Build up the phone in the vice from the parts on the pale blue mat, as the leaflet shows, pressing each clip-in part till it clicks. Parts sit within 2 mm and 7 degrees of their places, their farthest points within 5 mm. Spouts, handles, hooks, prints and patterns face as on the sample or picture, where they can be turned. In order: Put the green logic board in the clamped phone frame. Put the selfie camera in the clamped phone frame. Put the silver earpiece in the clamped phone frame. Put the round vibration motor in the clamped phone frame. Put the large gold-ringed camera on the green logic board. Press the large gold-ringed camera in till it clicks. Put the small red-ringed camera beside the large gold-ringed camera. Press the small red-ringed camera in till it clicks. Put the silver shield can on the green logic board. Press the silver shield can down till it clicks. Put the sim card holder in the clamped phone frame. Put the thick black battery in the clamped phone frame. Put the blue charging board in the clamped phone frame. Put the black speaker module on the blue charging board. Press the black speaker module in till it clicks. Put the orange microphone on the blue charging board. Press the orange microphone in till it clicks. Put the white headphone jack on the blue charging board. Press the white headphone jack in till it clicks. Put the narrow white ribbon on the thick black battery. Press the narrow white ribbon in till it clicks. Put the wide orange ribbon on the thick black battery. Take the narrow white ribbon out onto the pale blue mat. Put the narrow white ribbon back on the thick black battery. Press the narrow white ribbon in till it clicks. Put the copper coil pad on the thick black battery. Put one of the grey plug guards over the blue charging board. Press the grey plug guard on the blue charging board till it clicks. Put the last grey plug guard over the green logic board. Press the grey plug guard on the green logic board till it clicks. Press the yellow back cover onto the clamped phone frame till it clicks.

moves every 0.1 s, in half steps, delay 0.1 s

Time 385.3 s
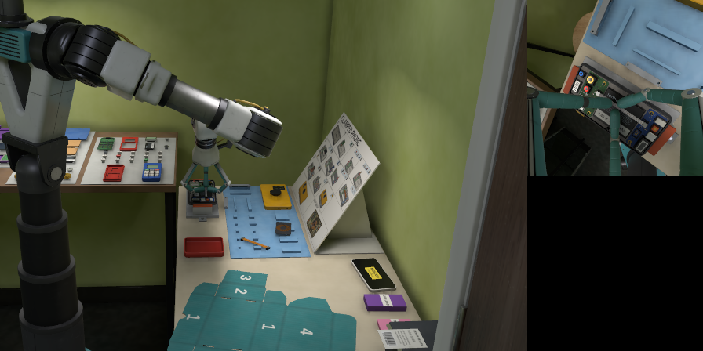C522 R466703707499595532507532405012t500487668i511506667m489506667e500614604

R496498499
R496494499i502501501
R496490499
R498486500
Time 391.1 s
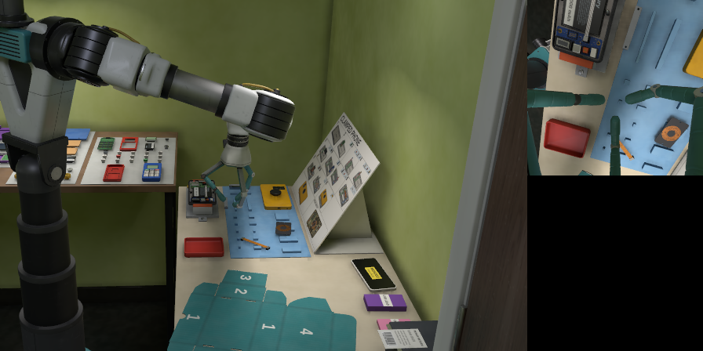C522 R487699673495600501600505494034t500477667i521512668m480512667e506599589

R521504455499458496500
R519504454501458496500
R519504452501458496500
R521504453501456496500
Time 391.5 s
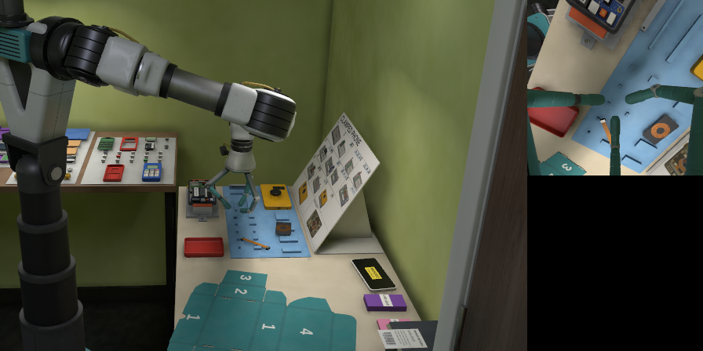C522 R492700665497600500598503520034t500477667i521512668m480512667e506597582

R521504455500456498500
R521502455500456498500
R521502455500456498500
R521504455500456498500
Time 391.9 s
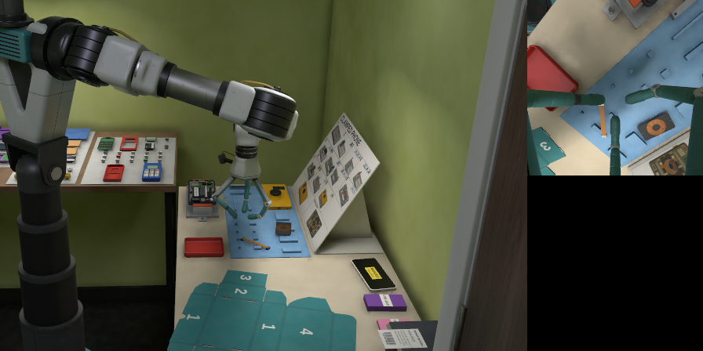C522 R496701656499600500588501547034t500477667i521512668m480512667e505594575

R521508455500458498500
R519514454500458498500
R519518456500458498500
R516526464500456498500
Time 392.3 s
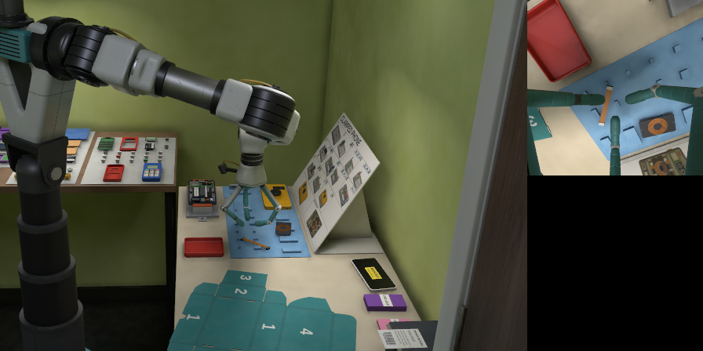C522 R500704648500600500573500568034t500477667i521512668m480512667e504591569

R512532473500458498500
R507534483500470500500
R501530490500484500500
hold
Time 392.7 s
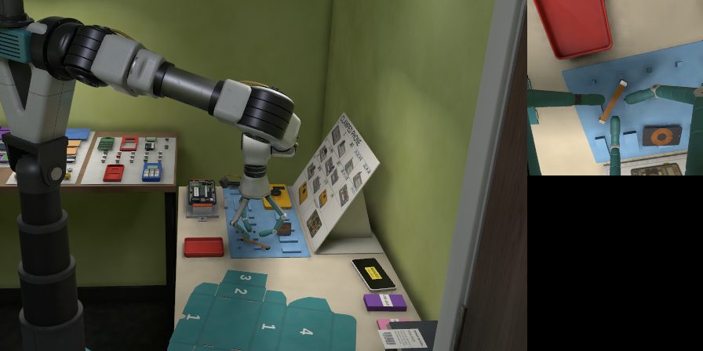C522 R503710644500600500558500582034t500477667i521512668m480512667e503592568

R496506499
hold
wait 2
R498500502t500505500i495498500m504498500
R497504504500498500500t500507497i492495496m508495496
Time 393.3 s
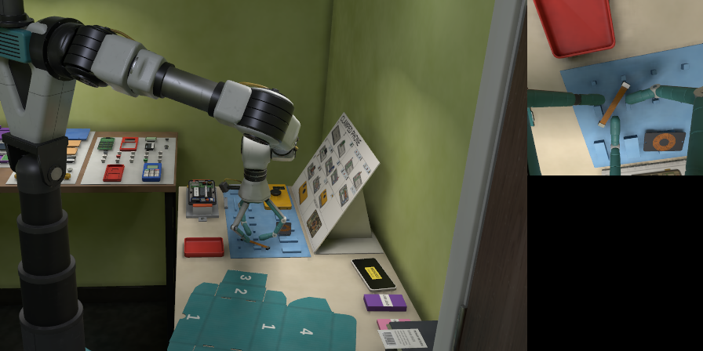C522 R502711644500600500557500582033t500477667i520512668m480512667e503593568

R497512506t500501500i498499500m501499500e502504510
R497516508500498500500t500504498i495497498m504497498e504504515
R497516506t500500502i501501502m498501502
R498510502
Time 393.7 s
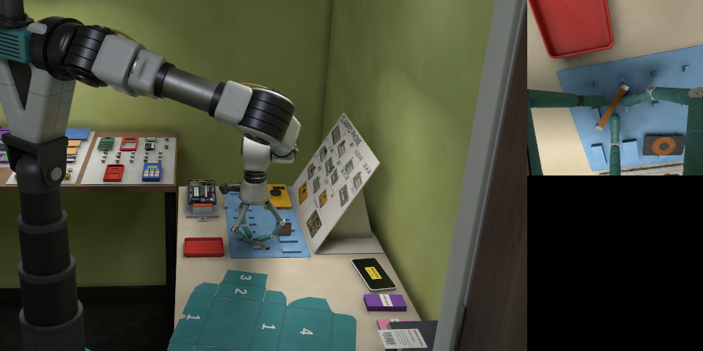C522 R502714646500600500556500583020t500483666i514508666m486508666e504594571

R498506500t500498502
hold
hold
R496498499t500502500i498498500m502499500
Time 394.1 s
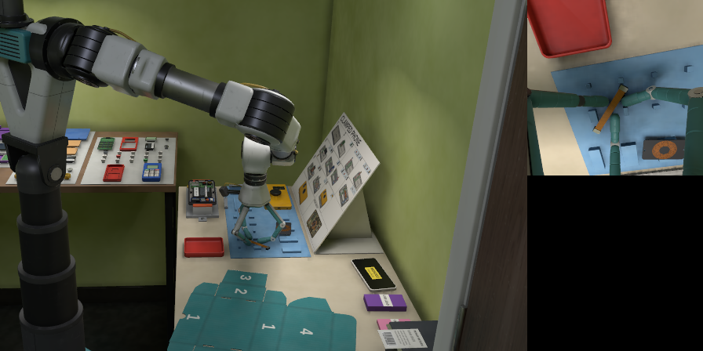C522 R502715646500600500556500583023t500482667i515509667m484509667e504594571

R496494499t500504500i496497500m504498500
Ri496497500
Rt500504500i496498500m504498500
Rt500504500i496498500m504498500
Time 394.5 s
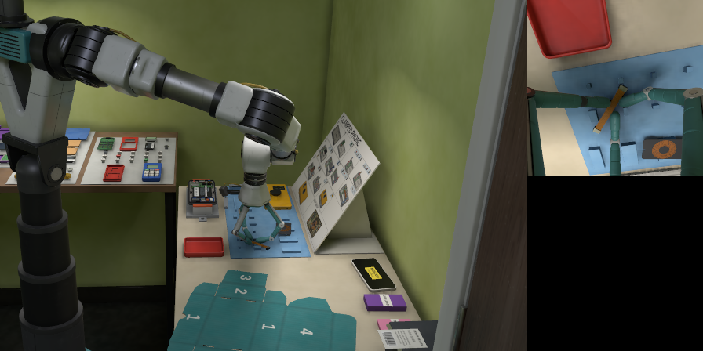C522 R502715646500600500556500583014t500486667i511506668m488507667e504594571

Rt500504500i496498500m504498500
Rt500499500i496497500m504497500
Ri496497500m504497500
Ri496497500m504497500
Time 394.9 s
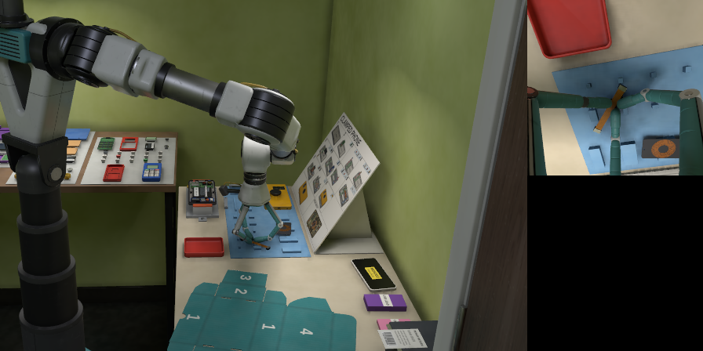C522 R502714646500600500556500583007t500487667i507505668m493504667e504594571

Ri496497500m504497500
Ri499499499m501499500
Rt500503499i497498498m502498499
Rm502499498
Ri497498498
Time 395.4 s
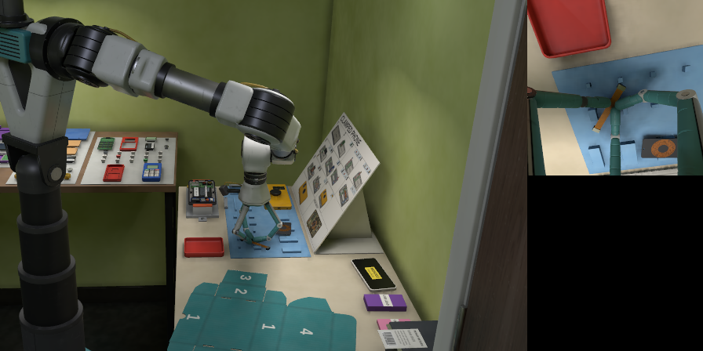C522 R502714646500600500556500583004t500488667i505503667m495503667e504594571

Rt500501500m502498499
hold
hold
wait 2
R498490500
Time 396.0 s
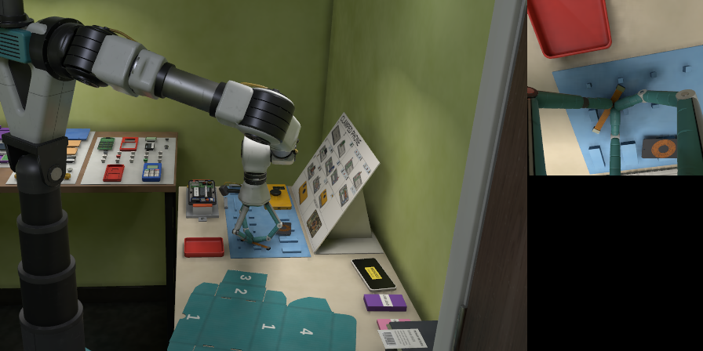C522 R502714646500600500556500583003t500489666i505503667m495503667e504594571

R498478500
R495456503500506500500
R488442512500516500500
R470440538500524500500
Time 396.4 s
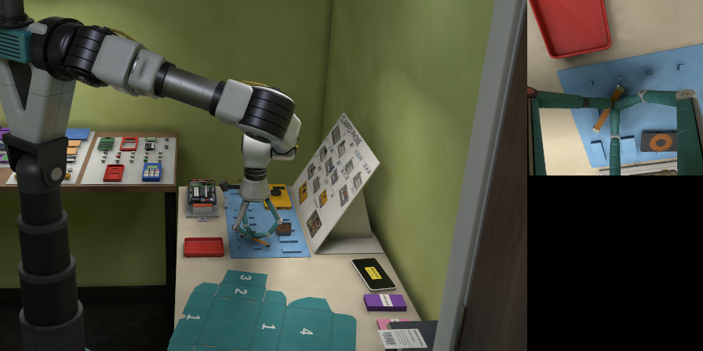C522 R502708646500600500559500580003t500488667i505503667m495503667e504592569

R454448566500532500500
R438462590500536500500
R430474601500540500500
R425480606500540500500
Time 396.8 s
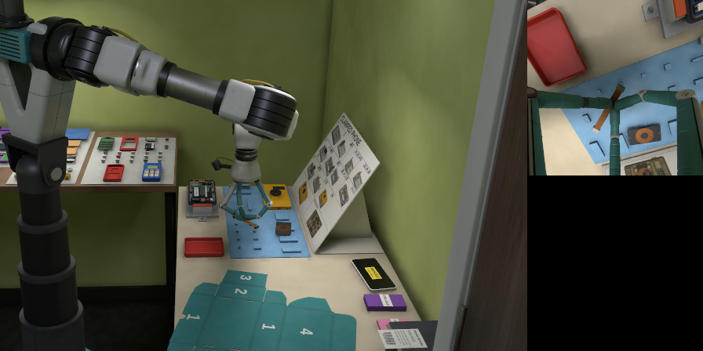C522 R493701660500600500575500566003t500488667i505503667m495503667e506595579

R427482606500540500500
R427482606500540500500
R428484604500540498500
R426484604500540498500e488524607
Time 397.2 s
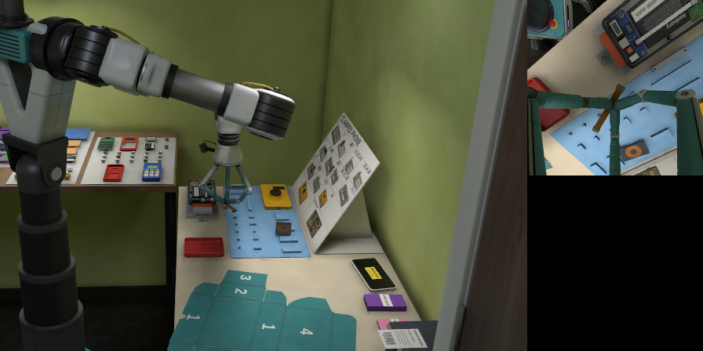C522 R480699679500600500589500545003t500488667i505503667m495503667e505601598

R426484604502540498500
R430486603502540500500
R433494595502538500500
R446510577502532500500
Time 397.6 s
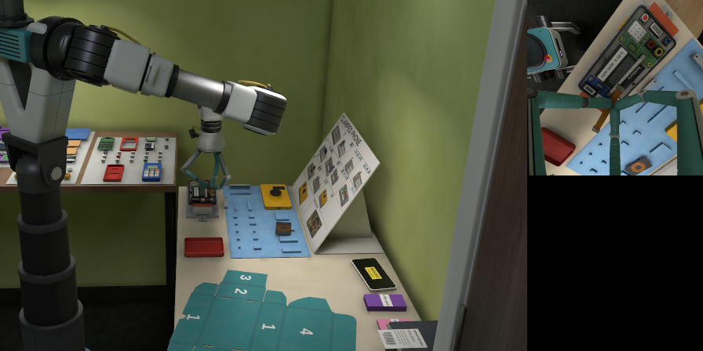C522 R468697698500600500598500522003t500488667i505503667m495503667e501606618

R459526557500526500500
R475534531500516500500
R488530512500508500500
R496518501
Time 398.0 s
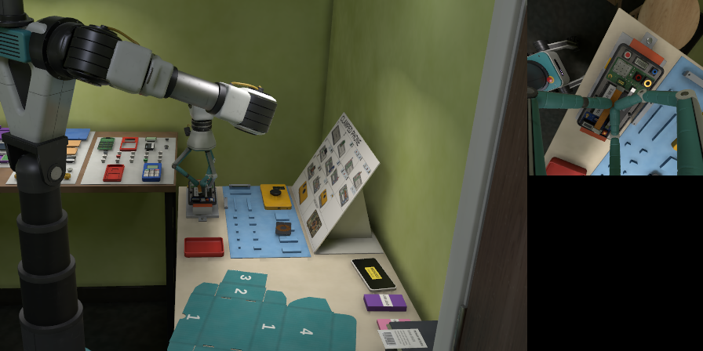C522 R462702706500600500600500510003t500488667i505503667m495503667e497610626

hold
hold
hold
hold
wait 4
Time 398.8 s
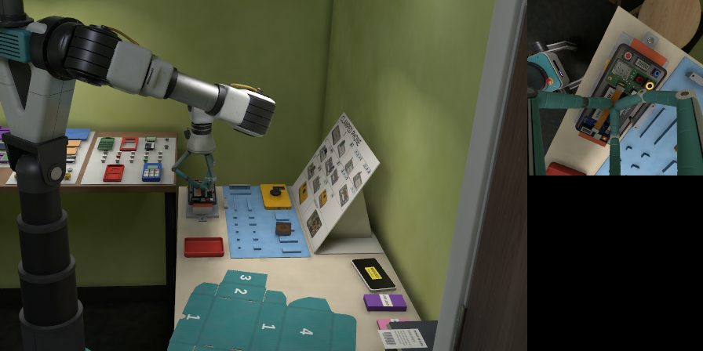C522 R462703706500600500600500510003t500488667i505503667m495503667e497610626

R498500502496504512500
R498500502493506521500
R498500502495506519500
R496500501498502512500
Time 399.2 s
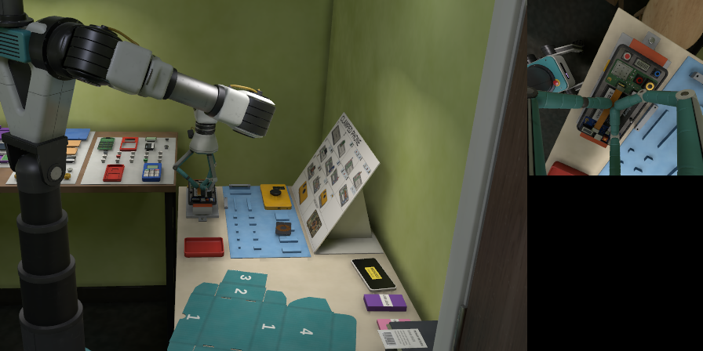C522 R462703706491600497599509507003t500488667i505503667m495503667e497611626

R496498499499500504500
hold
hold
R498500500500500502500
R498500500499500504500
